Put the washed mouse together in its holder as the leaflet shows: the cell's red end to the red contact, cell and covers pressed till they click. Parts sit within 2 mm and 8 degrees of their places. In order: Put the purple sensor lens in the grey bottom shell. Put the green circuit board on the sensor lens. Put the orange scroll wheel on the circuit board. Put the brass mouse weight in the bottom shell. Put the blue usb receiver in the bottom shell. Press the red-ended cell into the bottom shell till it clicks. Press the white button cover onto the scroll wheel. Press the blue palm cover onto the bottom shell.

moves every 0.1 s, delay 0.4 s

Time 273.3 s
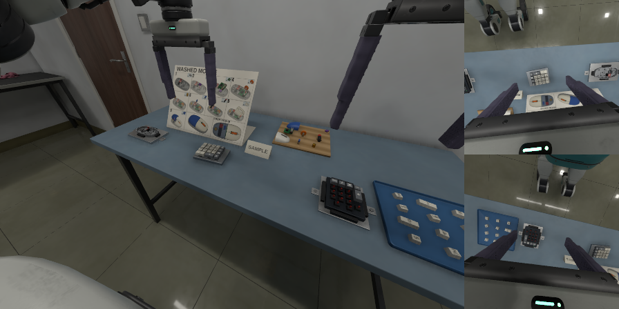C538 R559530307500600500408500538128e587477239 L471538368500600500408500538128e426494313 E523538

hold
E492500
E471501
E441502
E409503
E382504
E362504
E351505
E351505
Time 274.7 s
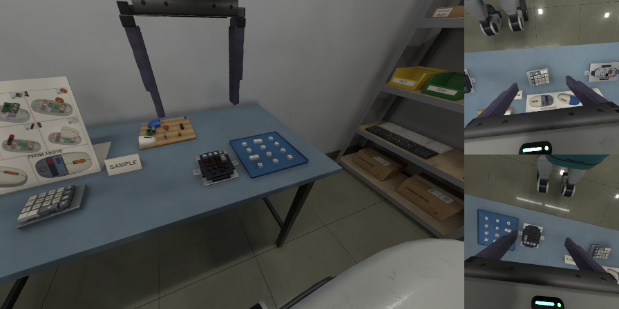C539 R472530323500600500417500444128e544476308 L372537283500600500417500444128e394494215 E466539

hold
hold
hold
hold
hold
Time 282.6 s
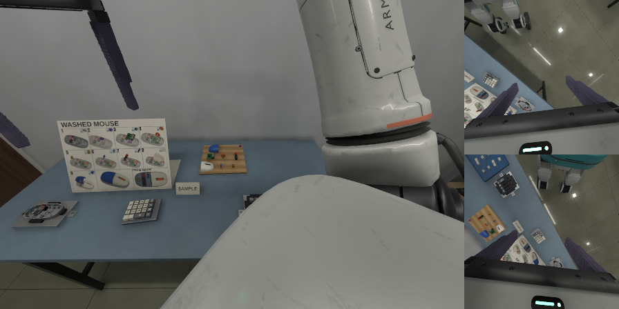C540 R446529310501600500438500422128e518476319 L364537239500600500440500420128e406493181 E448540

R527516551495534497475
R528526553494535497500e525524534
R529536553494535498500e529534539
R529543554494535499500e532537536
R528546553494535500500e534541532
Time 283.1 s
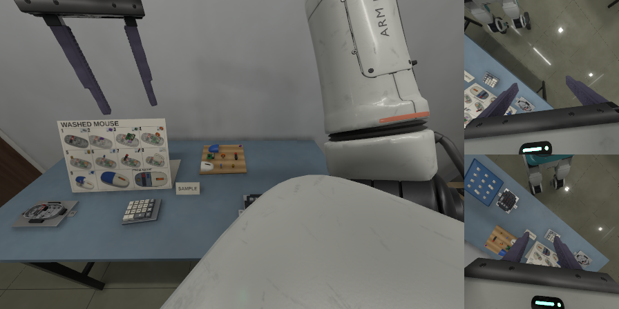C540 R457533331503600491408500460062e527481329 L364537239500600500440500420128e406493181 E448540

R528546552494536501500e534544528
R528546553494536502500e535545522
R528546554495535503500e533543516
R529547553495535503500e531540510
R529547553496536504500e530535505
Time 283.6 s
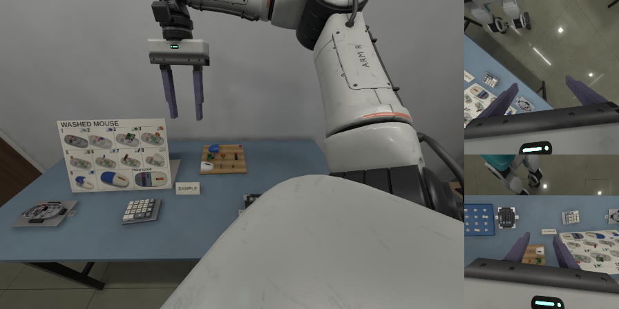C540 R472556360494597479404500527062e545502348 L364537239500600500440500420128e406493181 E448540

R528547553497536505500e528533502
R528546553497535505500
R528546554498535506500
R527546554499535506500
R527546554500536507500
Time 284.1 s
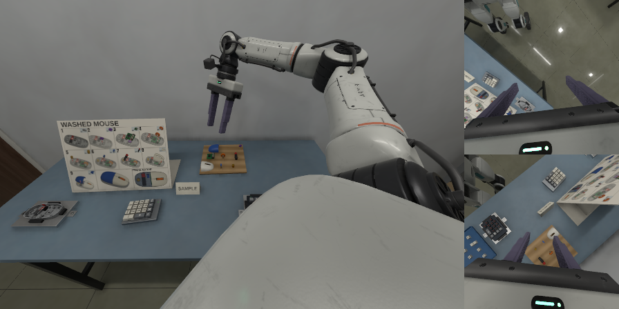C540 R488582390472594480443501582062e562524353 L364537239500600500440500420128e406493181 E448540

R527546554501536507500
R527544552502535506500
R524541549503532506500
R519532541504526505500
R513521531503520503500
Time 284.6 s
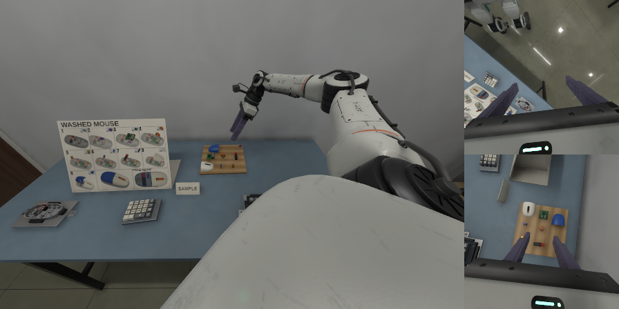C540 R503608419455589502508502600062e568535352 L364537239500600500440500420128e406494181 E448540

R506510519502513502500
R502503510502506501500
hold
hold
R499500500500500500500
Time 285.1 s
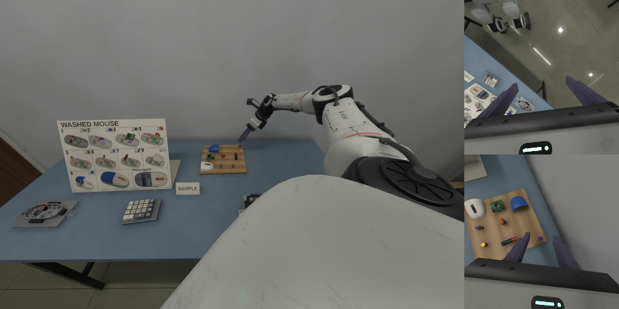C540 R514623439455585526550501586062e565541353 L364537239500600500440500420128e406494181 E448540

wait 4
R498500499500500500463
R496501499500499500500
R494505499
R491511498500498500500
R493517498
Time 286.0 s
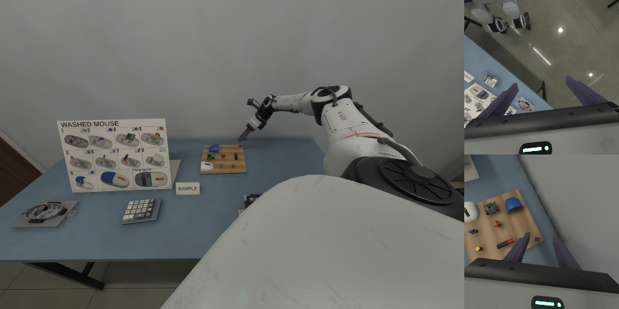C540 R514623440455585527552500586062e565541354 L364537239500600500440500420128e406494181 E448540

R495521499500499500500
R498519500
R499514500
R500509500
R500506500
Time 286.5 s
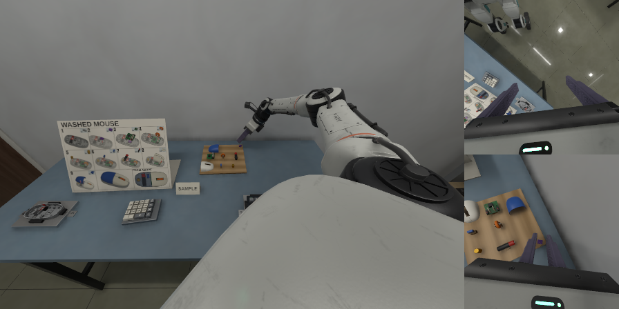C540 R510629439454585526550500587025e561544355 L364537239500600500440500420128e406493181 E448540

R500503500
hold
hold
R500500500500500500488
hold
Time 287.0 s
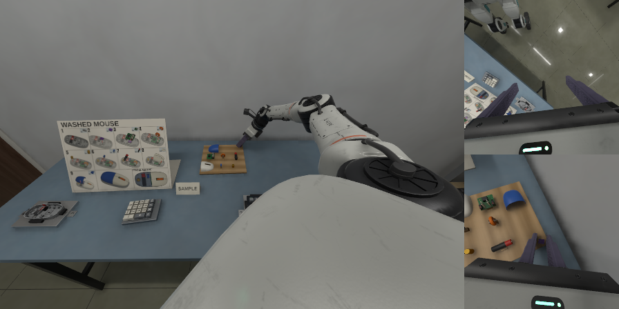C540 R510635439454585526549500587025e559547355 L364537239500600500440500420128e406494181 E448540

hold
hold
R500500500500500500496
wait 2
R500496500
R500491500
R500480500
R500470499
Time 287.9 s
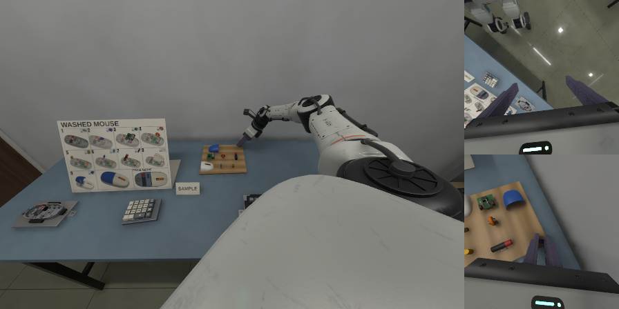C540 R510635439454585526549500587015e559547355 L364537239500600500440500420128e406494181 E448540

R497471495500498500500
R493478489500496500500
R485488479500493500500
R478496469499489500500
R473499459499486500500
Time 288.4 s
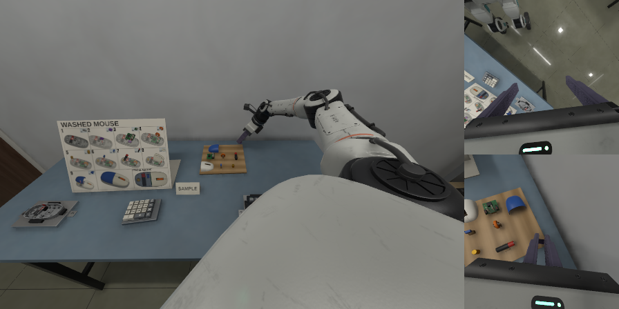C540 R509625438454585526549500587015e564541354 L364537239500600500440500420128e406494181 E448540

R470500451499484501500
R468500447500483501500
R469500445499483500500
R471500444499483500500
R472500444499482500500
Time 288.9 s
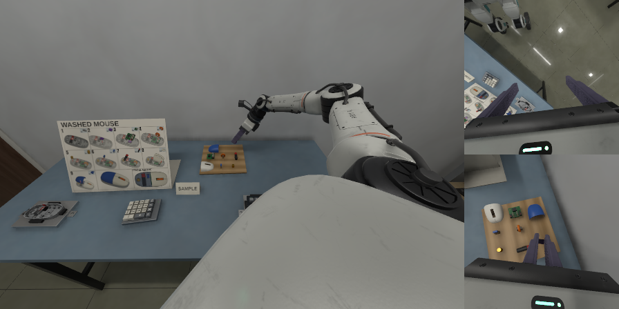C540 R499621422450585517532500595015e572539351 L364537239500600500440500420128e406493181 E448540

R475500443499482500500
R476500442499483500500
R478500442499483501500
R479500442499482501500e494496503 Le500500500
R481500443499483500500
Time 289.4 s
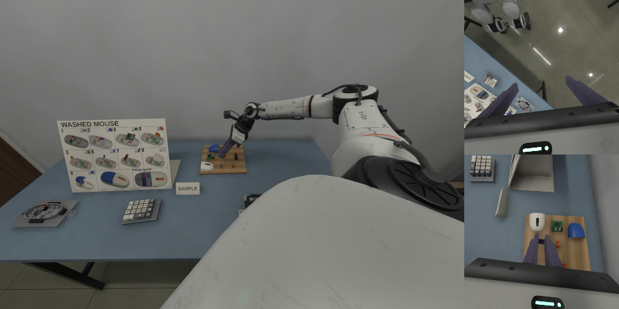C540 R483621392448585500499500600015e576539349 L364537239500600500440500420128e406494181 E448540

R484499448500485500500
R489501458500488500500
R492500469499491500500
R495500481499494500500
R498500491
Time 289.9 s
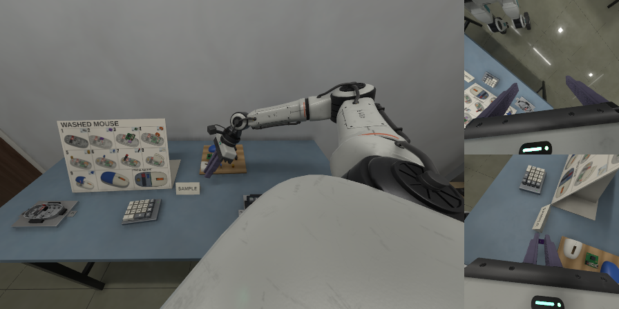C540 R472620360450585483468500595015e573538351 L364537239500600500440500420128e406493181 E448540

hold
R500500500
hold
hold
B502500502
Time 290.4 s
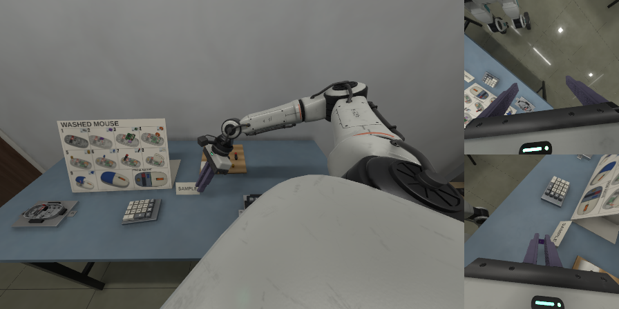C540 R469621348452585477457500590015e571538352 L364537239500600500440500420128e406493181 E448540

B505500511
B511500523
R498500500 B517500535
R498500500 L499501499 B522501545
B526502555
R499500499 B530502563
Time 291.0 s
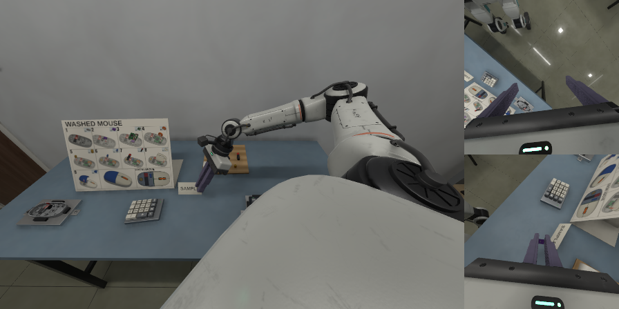C540 R468621348452585477457500590015e570538352 L364537239500600500440500420128e405494181 E448540

B533502569
L499501500 B534502573
B535502575
B536503576
B536503575
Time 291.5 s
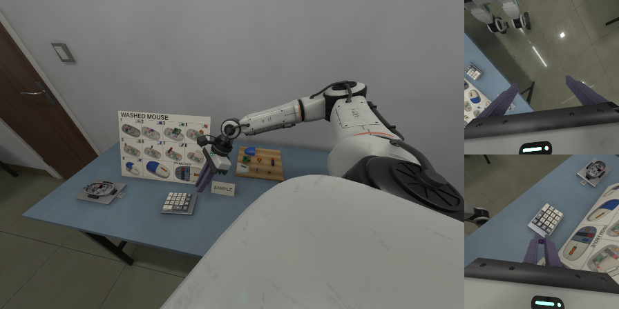C540 R468621348452585477457500590015e570538352 L364537238500600500440500420128e406494181 E448540

B534502571
B531502566
B528502559
B524501550
B519500540
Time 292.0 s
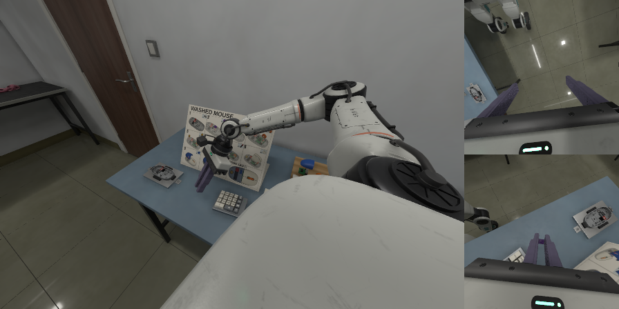C540 R468621348453585477457501590015e570538352 L364537238500600500440500420128e406494181 E448540

L501499501 B514500530
R502499500 B508500518
B503500507
L501499501
R501500501
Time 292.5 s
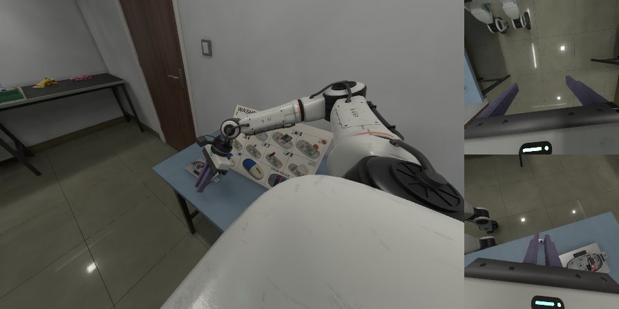C540 R468621348453585477457501590015e570538352 L364537238500600500440500420128e406494181 E448540

hold
R500500500
hold
hold
hold
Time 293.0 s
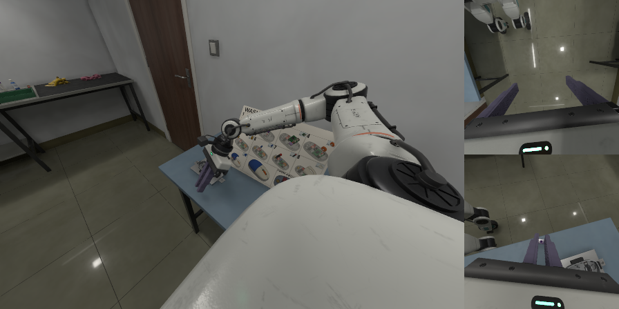C540 R468621348452585477457500590015e571538352 L364537239500600500440500420128e406493181 E448540

R501500503500499500500
R502500507500498500500
R505501518500495500500
R508501531500492500500
R512500545500488500500
R514500554500485499500
R515502556500485499500
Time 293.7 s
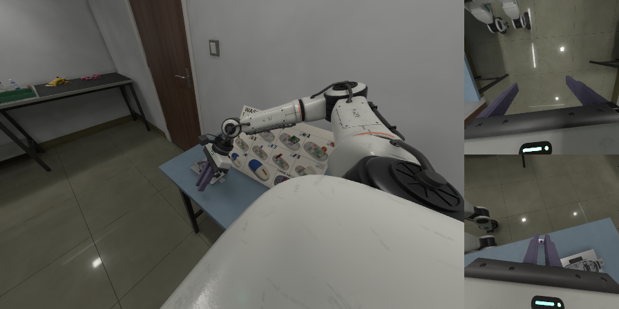C540 R469621350453585476455500589015e570538352 L364537239500600500440500420128e406494182 E448540

R513505551501486500500
R510513538501489500500
R507520525501493500500
R504518514
R502511506
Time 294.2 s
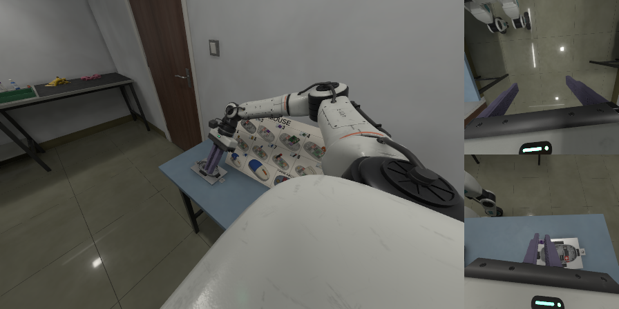C540 R476621377460584464434501576015e556541356 L364537239500600500440500420128e406493181 E448540

R500505501
hold
R500501500
R500500501500499500500
hold
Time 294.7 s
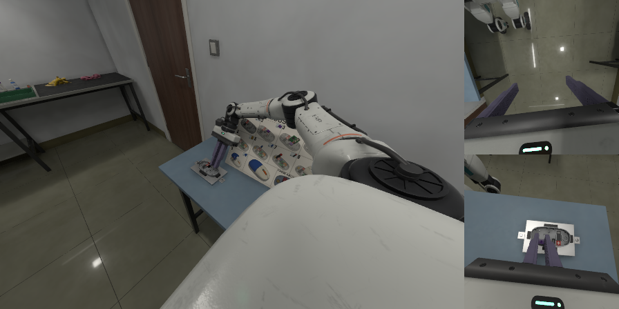C540 R479628386463584461428500569015e547545357 L364537239500600500440500420128e406493181 E448540

hold
R500501499
hold
hold
hold
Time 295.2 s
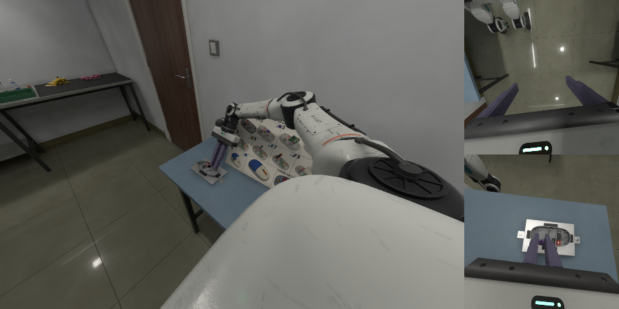C540 R478628386463585461427500569015e546546357 L364537239500600500440500420128e406493181 E448540

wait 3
R499500500
R498500500
R494500499500499500500
R491500498501498500500
R489501498501498500500
R489502498500498500500e485499501
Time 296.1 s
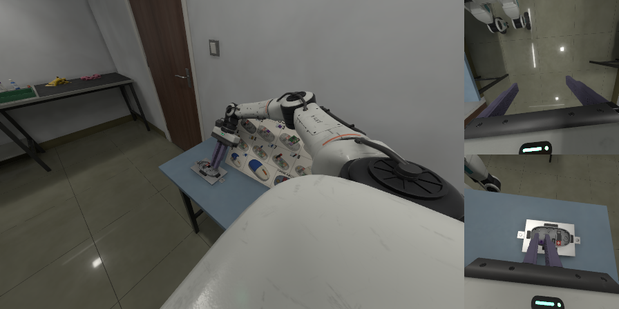C540 R478629386463585461427500569015e546546357 L364537239500600500440500420128e406493181 E448540

R491504498e486500501
R494505500e492502500
R498506500e498504499
R500505500
R500505500
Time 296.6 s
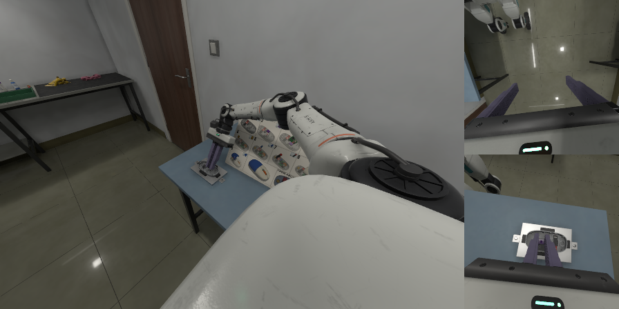C540 R473630385465585460425500566015e540546357 L364537239500600500440500420128e406493181 E448540

R500506500
R500504500
hold
R500500500
hold
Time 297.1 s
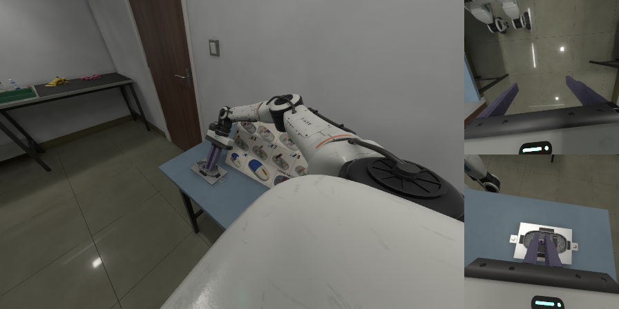C540 R472633385465585460425500566015e539548357 L364537239500600500440500420128e406494181 E448540

R500500500500499500510
R500500500500499500505
hold
hold
hold
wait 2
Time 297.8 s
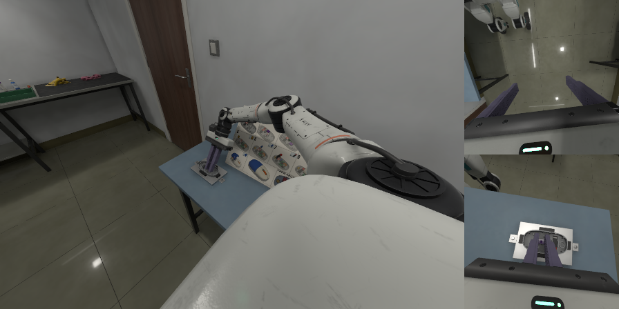C540 R472633385465585460425500566015e538548357 L364537239500600500440500420128e406494181 E448540

hold
R500496500
R500490500
R500480499
R499473496501499499522
R499478489501498499500
R498488479502497498500
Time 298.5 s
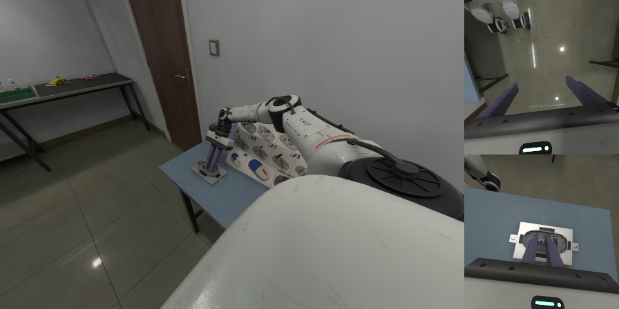C540 R472632385465585460425500566020e539547357 L364537239500600500440500420128e406494181 E448540

R497496466504494497500
R495499454505492496500
R494500448506491495500e510486498
R494501447506491495500
R496501455505492496500
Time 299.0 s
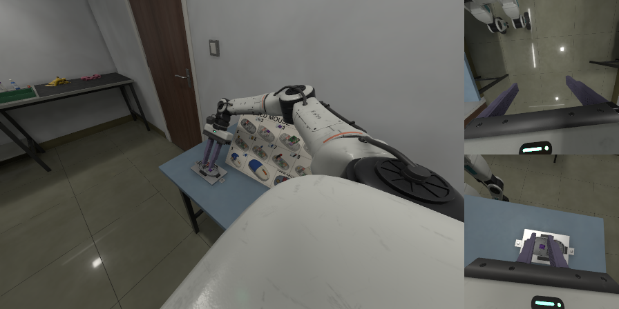C540 R471622378469587462422500563042e548540357 L364537239500600500440500420128e406494181 E448540

R497501466503494498500
R498501479501496499500
R499500489500498499500
hold
R500500499500500500500
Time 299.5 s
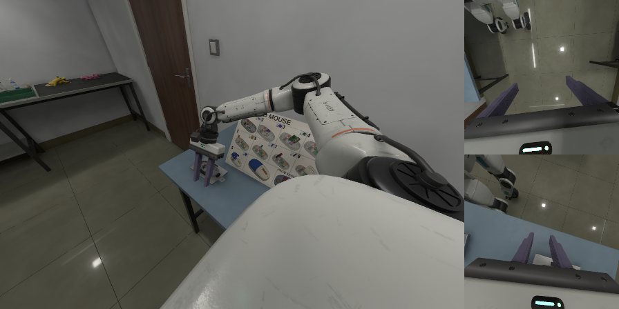C540 R469622352481593468414500550042e550534357 L364536239500600500440500420128e406493182 E448540

hold
hold
B499500499
B497500493
B492500482
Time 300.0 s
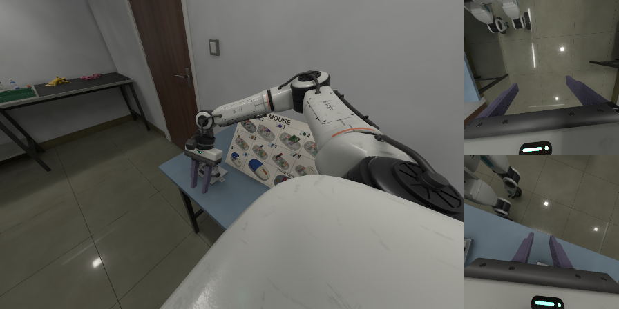C540 R469622348483594469412500548042e550534357 L364536239500600500440500420128e406493182 E448540

B485500468
L502499501 B479501456
R502499500 B475501445
L501500501 B471502437
R501500501 L500500501 B468502431
